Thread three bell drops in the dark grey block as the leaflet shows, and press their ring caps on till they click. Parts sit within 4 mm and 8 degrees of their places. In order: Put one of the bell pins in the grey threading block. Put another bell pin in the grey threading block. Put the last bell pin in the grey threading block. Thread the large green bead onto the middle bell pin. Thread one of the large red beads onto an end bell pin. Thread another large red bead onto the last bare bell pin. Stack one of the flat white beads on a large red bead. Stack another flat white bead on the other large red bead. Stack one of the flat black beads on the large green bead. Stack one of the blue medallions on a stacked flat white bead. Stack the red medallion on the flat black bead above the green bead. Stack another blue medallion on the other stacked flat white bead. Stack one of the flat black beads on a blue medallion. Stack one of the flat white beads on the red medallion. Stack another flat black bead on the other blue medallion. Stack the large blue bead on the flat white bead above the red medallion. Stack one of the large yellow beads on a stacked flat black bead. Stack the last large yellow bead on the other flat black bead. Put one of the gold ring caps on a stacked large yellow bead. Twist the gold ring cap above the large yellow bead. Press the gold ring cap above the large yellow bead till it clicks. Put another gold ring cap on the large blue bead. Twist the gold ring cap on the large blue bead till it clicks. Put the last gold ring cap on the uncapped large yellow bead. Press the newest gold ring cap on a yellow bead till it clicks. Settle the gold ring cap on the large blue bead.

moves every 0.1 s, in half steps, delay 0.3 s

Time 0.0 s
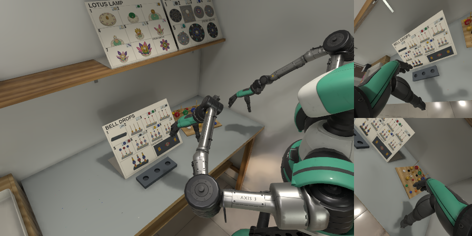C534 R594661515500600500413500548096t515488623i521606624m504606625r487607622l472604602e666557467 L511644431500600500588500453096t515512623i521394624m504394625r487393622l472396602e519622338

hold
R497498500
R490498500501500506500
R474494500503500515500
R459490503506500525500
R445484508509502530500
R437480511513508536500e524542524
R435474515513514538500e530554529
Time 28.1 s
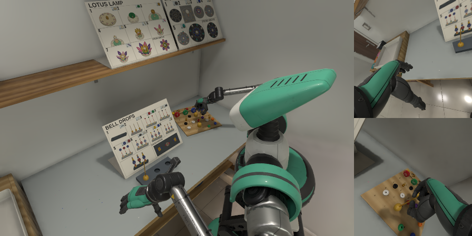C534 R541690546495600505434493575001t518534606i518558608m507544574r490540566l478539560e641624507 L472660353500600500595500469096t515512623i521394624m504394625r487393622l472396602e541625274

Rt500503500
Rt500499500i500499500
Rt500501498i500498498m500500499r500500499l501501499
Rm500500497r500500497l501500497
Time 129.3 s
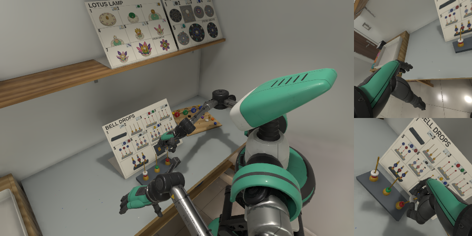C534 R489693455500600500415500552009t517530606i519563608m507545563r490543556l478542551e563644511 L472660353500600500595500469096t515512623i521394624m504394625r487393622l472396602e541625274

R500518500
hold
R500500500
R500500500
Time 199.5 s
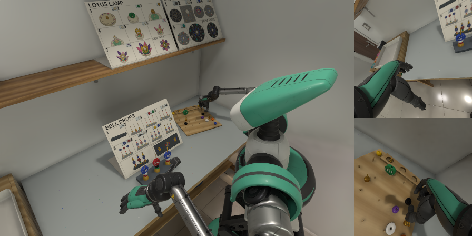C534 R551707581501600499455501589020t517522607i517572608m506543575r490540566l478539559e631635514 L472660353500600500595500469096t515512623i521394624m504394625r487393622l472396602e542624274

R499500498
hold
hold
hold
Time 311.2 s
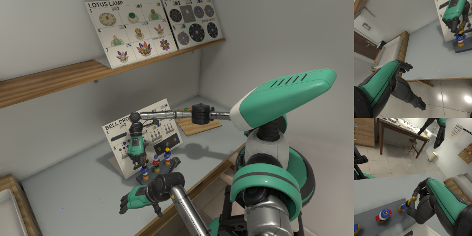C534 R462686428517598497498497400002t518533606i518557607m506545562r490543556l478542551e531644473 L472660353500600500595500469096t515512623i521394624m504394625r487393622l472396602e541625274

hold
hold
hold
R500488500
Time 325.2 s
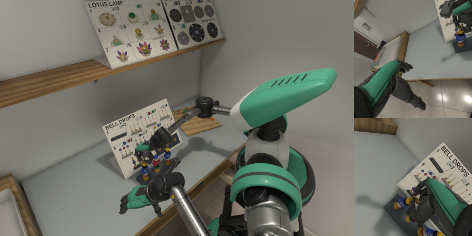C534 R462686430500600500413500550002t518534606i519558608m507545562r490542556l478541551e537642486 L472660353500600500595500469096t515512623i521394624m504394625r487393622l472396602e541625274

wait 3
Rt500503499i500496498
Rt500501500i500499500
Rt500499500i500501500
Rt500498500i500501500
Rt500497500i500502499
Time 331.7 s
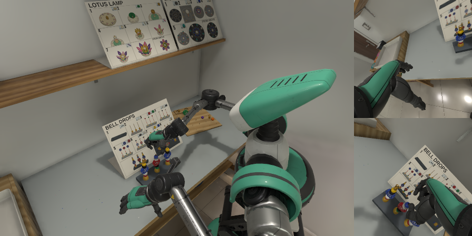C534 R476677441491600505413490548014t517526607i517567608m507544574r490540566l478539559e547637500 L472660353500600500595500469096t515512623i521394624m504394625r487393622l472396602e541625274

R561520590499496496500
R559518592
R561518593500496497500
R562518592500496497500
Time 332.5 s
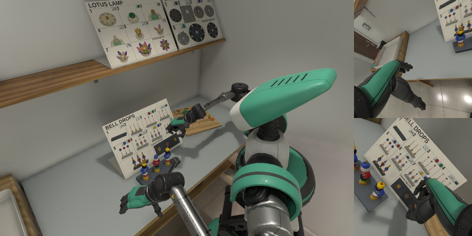C534 R501684480494600503410493543014t517526607i517567608m507544574r490540566l478539559e594638521 L472660353500600500595500469096t515512623i521394624m504394625r487393622l472396602e542624274

R559518592
R561518593499498498500e589484468
R562520592499496498500e576490465
R562518592500496497500e566492466
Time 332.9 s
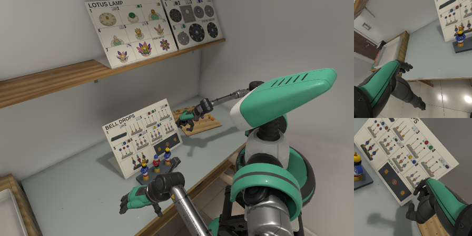C534 R514688498495600503409495541014t517526607i517567608m507544574r490540566l478539559e618634519 L472660353500600500595500469096t515512623i521394624m504394625r487393622l472396602e542624274

R559516592500496497500
R561520590
R561520590499496498500
R562518592500496497500
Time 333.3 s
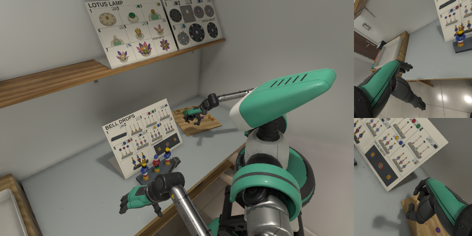C534 R526692518496600502408496539014t517526607i517567608m507544574r490540566l478539559e635631512 L472660353500600500595500469096t515512623i521394624m504394625r487393622l472396602e542625274

R561518593500496497500e518500487
R561518593e513508491
R561520593500496497500e507512496
R561520590
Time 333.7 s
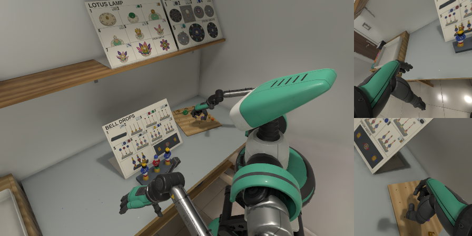C534 R539696537498600501407498536014t517526607i517567608m507544574r490540566l478539559e642628507 L472660353500600500595500469096t515512623i521394624m504394625r487393622l472396602e541625274

R558524587500496497500
R553530579
R544536565500498497500
R528536542
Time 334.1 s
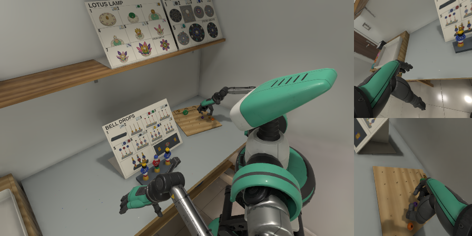C534 R551700557499600500406499534014t517526607i517567608m507544574r490540566l478539559e644630507 L472660353500600500595500469096t515512623i521394624m504394625r487393622l472396602e542624274

R514530522
R504516507
hold
R502500499
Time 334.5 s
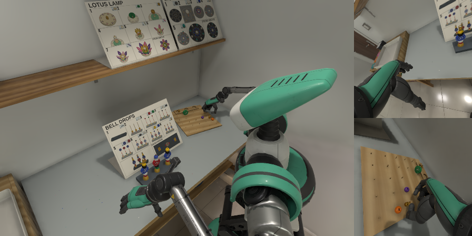C534 R560707570500600500405500532014t517526607i517567608m507544574r490540566l478539559e641633509 L472660353500600500595500469096t515512623i521394624m504394625r487393622l472396602e542624274

hold
hold
R499500498500498500500
hold
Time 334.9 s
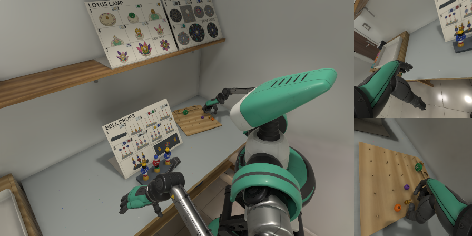C534 R561710571500600500405500532014t517526607i517567608m507544574r490540566l478539559e640634509 L472660353500600500595500469096t515512623i521394624m504394625r487393622l472396602e541624274

hold
hold
R500504500
R500508500
R501512502
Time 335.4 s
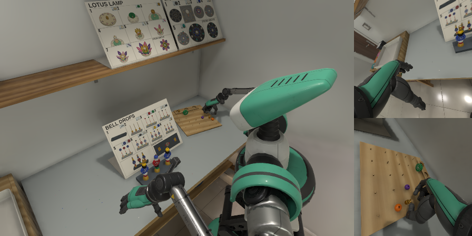C534 R561710571500600500405500531014t517526607i517567608m507544574r490540566l478539559e640634509 L472660353500600500595500469096t515512623i521394624m504394625r487393622l472396602e541624274

R501512502
R500512500
R499510498
R500510500
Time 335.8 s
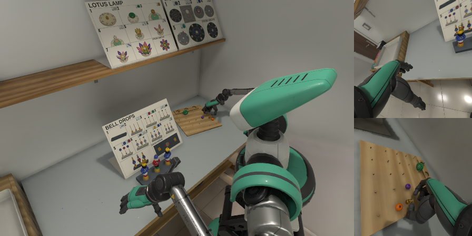C534 R561712571500600500405500531014t517526607i517567608m507544574r490540566l478539559e639634510 L472660353500600500595500469096t515512623i521394624m504394625r487393622l472396602e541624274

R500510500
R502512499
R502512499
R500510500
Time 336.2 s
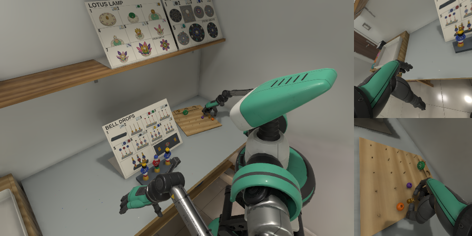C534 R561714571500600500405500531014t517526607i517567608m507544574r490540566l478539559e639634510 L472660353500600500595500469096t515512623i521394624m504394625r487393622l472396602e541624274

R500510500
R500512500
R500512500
R500508500
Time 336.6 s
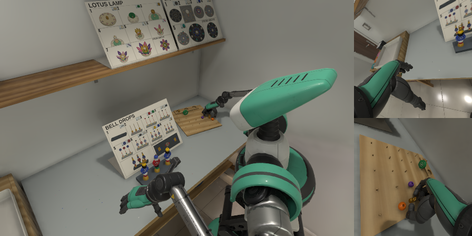C534 R561716571500600500405500531014t517526607i517567608m507544574r490540566l478539559e638635511 L472660353500600500595500469096t515512623i521394624m504394625r487393622l472396602e541624274

R500506500
R500506500
R500500500
hold
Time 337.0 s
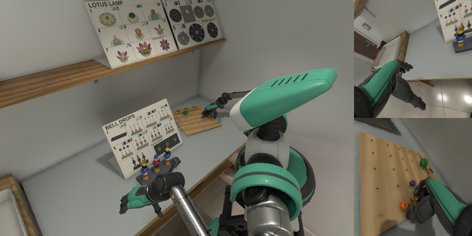C534 R561719571500600500405500531014t517526607i517567608m507544574r490540566l478539559e637635511 L472660353500600500595500469096t515512623i521394624m504394625r487393622l472396602e541624274

hold
hold
hold
hold
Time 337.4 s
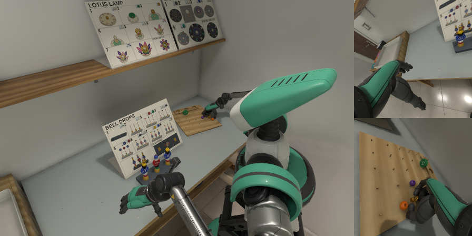C534 R561719571500600500405500531014t517526607i517567608m507544574r490540566l478539559e637635511 L472660353500600500595500469096t515512623i521394624m504394625r487393622l472396602e541624274

hold
Rt501505500i501495500
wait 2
Ri500495500
Rt500501500i500495500
Rt500502500
Rt500503500i501495500
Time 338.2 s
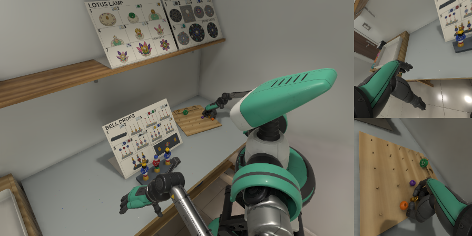C534 R561719571500600500405500531007t518531607i518563608m507544574r490540566l478539559e637635511 L472660353500600500595500469096t515512623i521394624m504394625r487393622l472396602e541624274

Rt500500499i500499500
R502500499t500501499i500498499r500500499
Rt500504497i500496497m500500497r500500497l501500498
Ri501496497
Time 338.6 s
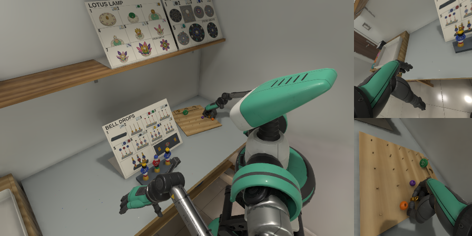C534 R561719571500600500405500531003t518532607i518558608m507544574r490540566l478539559e637635511 L472660353500600500595500469096t515512623i521394624m504394625r487393622l472396602e541624274

Rt500505498i501494498m500500497r500500497l501501497
Rm500500497r500500497
Rm500500497l501500498
Rm500500497r500500497l500500498
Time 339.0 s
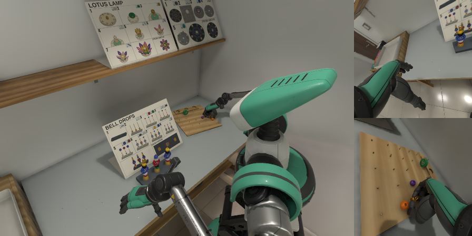C534 R561719571500600500405500531002t518534606i518558607m507544571r490540564l479539558e637635511 L472660353500600500595500469096t515512623i521394624m504394625r487393622l472396602e541624274

R499488498m500500497l500500498
R497472497500502500500
R484458479500510500500i501494497m500500497r500501497l500501498
R468452451498518501500
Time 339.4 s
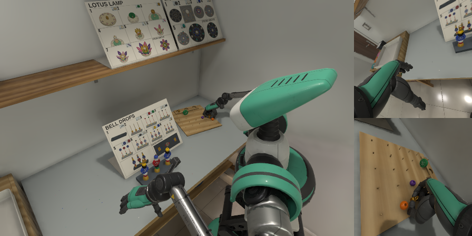C534 R561719571500600500405500531002t518534606i518557608m507544568r490540561l479540555e637635511 L472660353500600500595500469096t515512623i521394624m504394625r487393622l472396602e541624274

R454456429500526500500
R446466417500530500500m500501498r500501499l500501498e512468489
R441474411498534501500
R438474411498538501500
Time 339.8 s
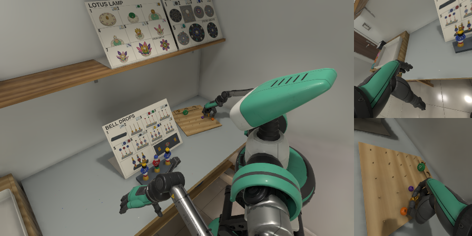C534 R558711566500600500407500538002t518534606i518557608m507544565r490541557l478541552e640631509 L472660353500600500595500469096t515512623i521394624m504394625r487393622l472396602e541624274

R436476409498540501500i501494496r499502499
R436474409498540501500
R439474412498540501500
R440474414500540500500
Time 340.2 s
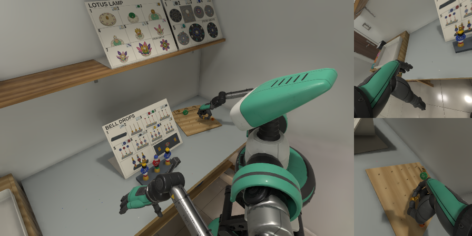C534 R547705548501600500419501559002t518534606i518557608m507545563r490542557l478542551e641627508 L472660353500600500595500469096t515512623i521394624m504394625r487393622l472396602e541624274

R442476415500540500500
R442478415498542501500
R442480415498542501500
R442480415499540498500
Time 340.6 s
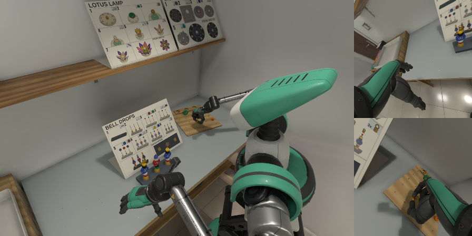C534 R534700529500600500439500579002t518534606i518557608m507545563r489543556l478542551e633630513 L472660353500600500595500469096t515512623i521394624m504394625r487393622l472396602e541624274

R442478415499540498500
R443478414499540498500e358522505
R443478414499540498500e356514491
R442478415496540498500e360506477
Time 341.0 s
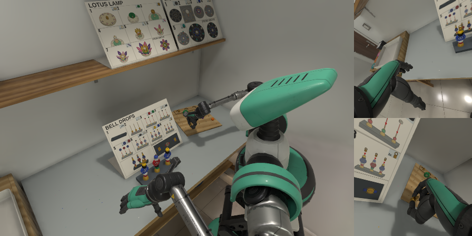C534 R522695512499600501465499594002t518534606i518557608m507545563r489543556l478542551e611637521 L472660353500600500595500469096t515512623i521394624m504394625r487393622l472396602e541624274

R442480413496538498500e362474464
R442480413499538498500e367438452
R442476415500540500500e376424438
R442474413499540498500e391428428
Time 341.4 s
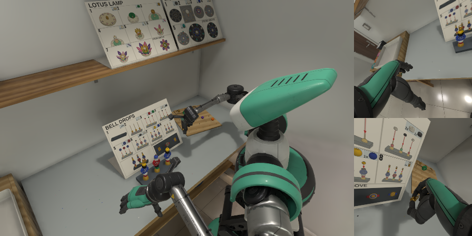C534 R510690494499600500493500600002t518534606i518557608m507545563r489543556l478542551e581640519 L472660353500600500595500469096t515512623i521394624m504394625r487393622l472396602e541624274

R442474410497540500500e398444414
R439474410497540500500e408452405
R439476407497538500500e419454396
R439474407500538500500e432452386
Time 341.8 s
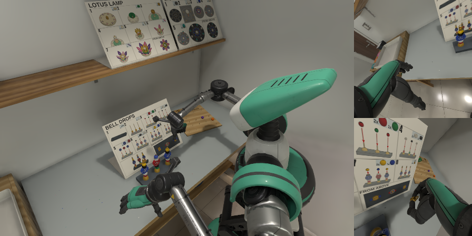C534 R499686476500600501522499598002t518534606i518557608m507545563r489543556l478542551e555627506 L472660353500600500595500469096t515512623i521394624m504394625r487393622l472396602e541625274

R441476411500536500500e444460382
R446484417498532501500e455470382
R455496433498524501500e467488399
R472508458498514501500e481502436
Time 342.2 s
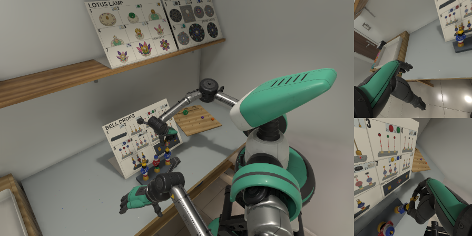C534 R486681456501600501549499587002t518534606i518557608m507545563r489543556l478542551e538617484 L472660353500600500595500469096t515512623i521394624m504394625r487393622l472396602e541625274

R486514481498508501500e490514474
hold
hold
hold
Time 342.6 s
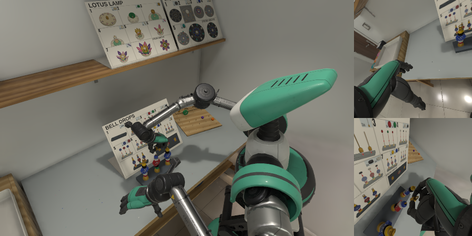C534 R477679442501600501564499577002t518534606i518557608m507545563r489543556l478542551e531614463 L472661353500600500595500469096t515512623i521394624m504394625r487393622l472396602e541625274

hold
R500500500
hold
hold
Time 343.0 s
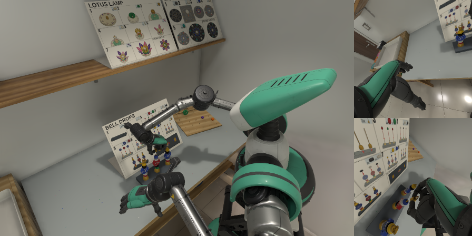C534 R476680441500600500565500576002t518534606i518557608m507545563r489543556l478542551e530615462 L472660353500600500595500469096t515512623i521394624m504394625r487393622l472396602e541625274

hold
R500500500501498502500
R497504500503496503500
R496508501504496502500
R497510503504496502500
R497510503505494503500
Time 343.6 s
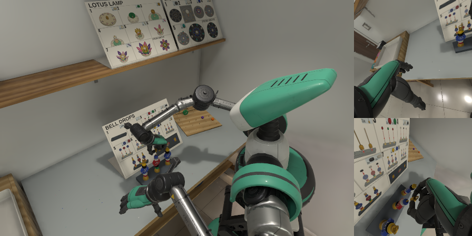C534 R476681441500600500565500576002t518534606i518557608m507545563r489543556l478542551e530615462 L472660353500600500595500469096t515512623i521394624m504394625r487393622l472396602e541625274

R497510503t500503499
R498510501503496503500
R503510500
R506508500
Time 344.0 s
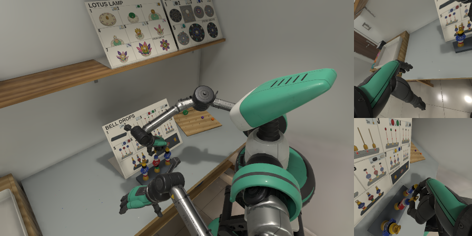C534 R475683442498600503562499579002t518534606i518557608m507545563r489543556l478542551e530615462 L472660353500600500595500469096t515512623i521394624m504394625r487393622l472396602e541625274

R504506502
R504506502
R503506500
R500498500
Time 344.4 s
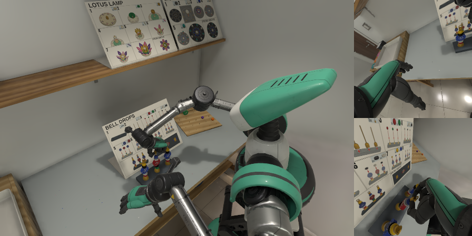C534 R475685442496600505561498580002t518533606i518557608m507545563r489543556l478542551e530616462 L472660353500600500595500469096t515512623i521394624m504394625r487393622l472396602e541625274

hold
hold
hold
hold
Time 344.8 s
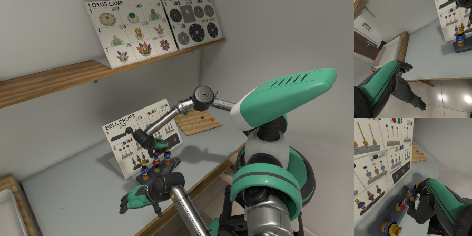C534 R476686442497600505561498580002t518533606i518557608m507545563r489543556l478542551e530616463 L472660353500600500595500469096t515512623i521394624m504394625r487393622l472396602e541625274

hold
R503488497
R504476499
R504474499
R503480497
R502488499
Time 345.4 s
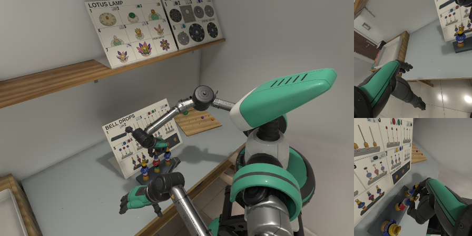C534 R476684442497600505560499580002t518533606i518557608m507545563r489543556l478542551e530616463 L472660353500600500595500469096t515512623i521394624m504394625r487393622l472396602e541625274

hold
hold
hold
hold
